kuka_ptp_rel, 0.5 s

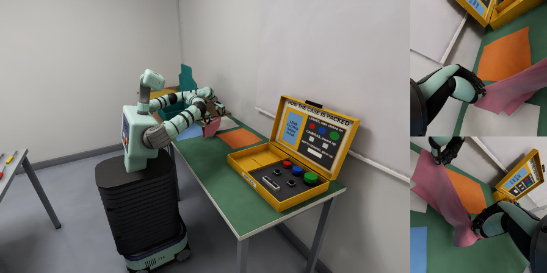R joints 120 8 -84 66 -152 132 -105, 534 104 927, 0 0 -100, 71 -71 0, 0, tips 13 38 103, 18 50 105, 4 51 105. L joints 91 53 -58 67 113 -73 6, 694 176 928, 1 1 -100, -71 71 -1, 0, tips 14 -36 102, 18 -48 104, 3 -48 104. Torso joints 151. Base. Camera -87 -1182 1556, 38 80 -46, 89 -45 -4

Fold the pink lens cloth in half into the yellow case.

R: PTP_REL {A1 -0.38, A2 0.87, A3 0.11, A4 0.87, A5 0.06, A6 -0.32, A7 0.29}
R: GRIP(0.0)
L: PTP_REL {A1 0.42, A2 -0.80, A3 -0.30, A4 -0.75, A5 -0.26, A6 -0.17, A7 0.19}
SET_base({forward 3.9, left -7.8, turn_left -1.48})
